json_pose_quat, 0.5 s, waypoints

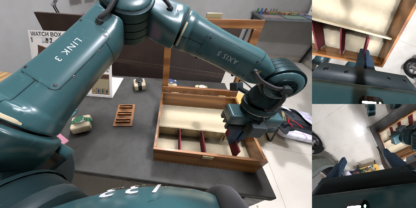R 386 -287 364, 0 0 -100, 0 100 0, 110. L 396 -81 95, 0 0 -100, 32 -95 0, 4. Base. Head 25 43. Camera 104 35 438, 66 31 -68, 42 -91 0
{"right": {"position": [0.386, -0.287, 0.364], "rotation": [0.000, 0.000, 1.000, 0.000], "gripper": 0.110}, "left": {"position": [0.396, -0.081, 0.095], "rotation": [0.001, 0.987, 0.161, 0.000], "gripper": 0.004}, "base": [0.000, 0.000, 0.000], "head": [0.439, 0.749]}

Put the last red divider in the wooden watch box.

{"left": {"position": [0.396, -0.081, 0.089], "rotation": [0.001, 0.987, 0.160, -0.002], "gripper": 0.000}}
